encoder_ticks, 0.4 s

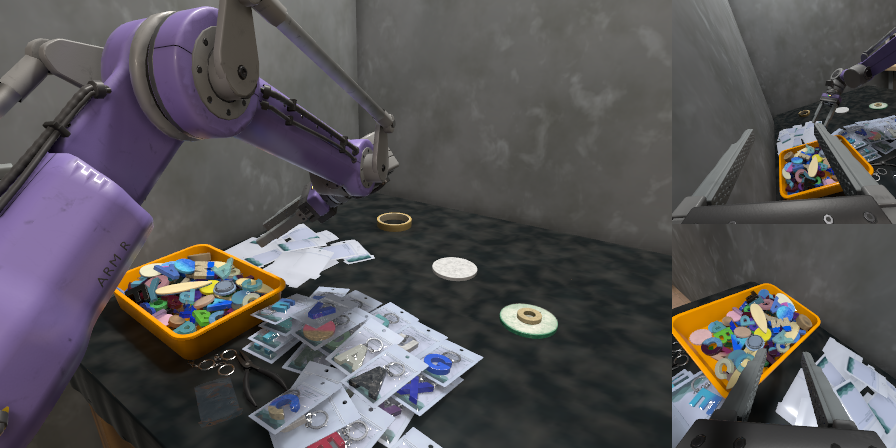R joints 31 50 111 57 99 65, 571 -325 129, 21 79 -57, 98 -16 14, 47. L joints 3 -7 127 91 51 71, 428 12 323, 66 -75 -8, -75 -63 -21, 80. Torso joints 278. Camera -191 -403 451, 92 -6 -38, -8 -100 -4
2397,2616,3310,2696,3173,2787,47,2078,1967,3497,3082,2631,2857,80,278

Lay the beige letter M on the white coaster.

2324,2717,3224,2654,3241,2695,47,2078,1967,3497,3082,2632,2857,80,278
